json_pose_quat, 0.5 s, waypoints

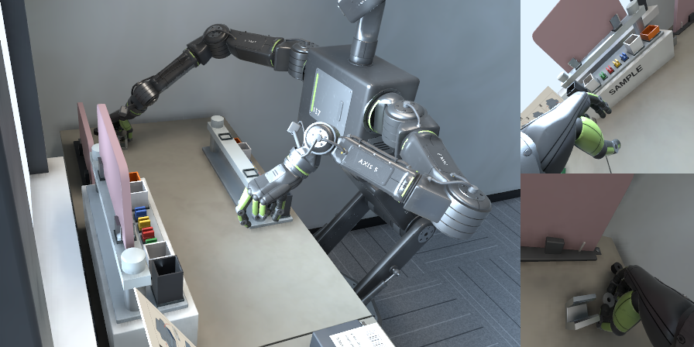R 528 -561 -3, 0 -1 -100, 63 -77 1, 13, tips 17 26 107, 18 64 108, 6 43 74, -10 40 66, -21 39 59. L 430 244 213, 0 1 -100, -98 18 0, 51, tips 15 -14 124, 24 -80 125, 6 -80 125, -10 -41 66, -21 -39 60. Base. Camera 913 983 879, -45 -72 -53, -87 48 10
{"right": {"position": [0.528, -0.561, -0.003], "rotation": [0.003, 0.942, 0.337, 0.000], "gripper": 0.013, "thumb": [0.017, 0.026, 0.107], "index": [0.018, 0.064, 0.108], "middle": [0.006, 0.043, 0.074], "ring": [-0.010, 0.040, 0.066], "little": [-0.021, 0.039, 0.059]}, "left": {"position": [0.430, 0.244, 0.213], "rotation": [0.005, -0.640, 0.768, 0.002], "gripper": 0.051, "thumb": [0.015, -0.014, 0.124], "index": [0.024, -0.080, 0.125], "middle": [0.006, -0.080, 0.125], "ring": [-0.010, -0.041, 0.066], "little": [-0.021, -0.039, 0.060]}, "base": [0.000, 0.000, 0.000]}

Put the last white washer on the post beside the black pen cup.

{"right": {"gripper": 0.000, "thumb": [0.017, 0.030, 0.105], "index": [0.018, 0.060, 0.106], "middle": [0.006, 0.043, 0.071], "ring": [-0.010, 0.040, 0.063], "little": [-0.020, 0.039, 0.056]}, "left": {"position": [0.430, 0.245, 0.213], "thumb": [0.015, -0.013, 0.124], "ring": [-0.010, -0.041, 0.065], "little": [-0.021, -0.039, 0.059]}}
